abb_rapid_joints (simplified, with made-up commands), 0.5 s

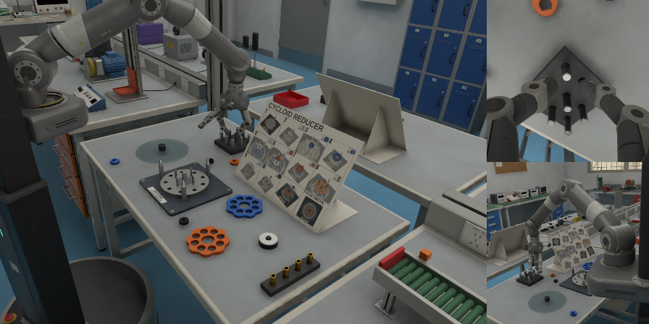R joints 41 57 17 77 -32 60 -148, 623 -320 98, -2 5 -100, -35 94 6, 23, tips 0 -24 176, 30 124 157, 0 22 178, -30 124 157. Torso joints 833. Base. Camera -510 -1119 722, 73 48 -48, 56 -83 2
MoveAbsJ [41.0,56.6,17.0,76.7,-31.9,60.4,-147.6], v10, fine, tool0;
g_MoveTo 23.0;
Set_thumb [0.0,-24.3,175.7];
Set_index [30.3,124.4,157.1];
Set_middle [0.0,21.9,177.7];
Set_ring [-30.3,124.4,157.1];
Set_torso [833.2];
Set_base [0.0,0.0,0.0];

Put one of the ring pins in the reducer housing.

MoveAbsJ [40.8,58.8,16.6,77.2,-31.7,56.3,-145.6], v60, fine, tool0;
g_MoveTo 23.4;
Set_thumb [0.0,-24.8,175.8];
Set_index [30.3,124.3,157.2];
Set_middle [0.0,22.3,177.8];
Set_ring [-30.3,124.3,157.2];
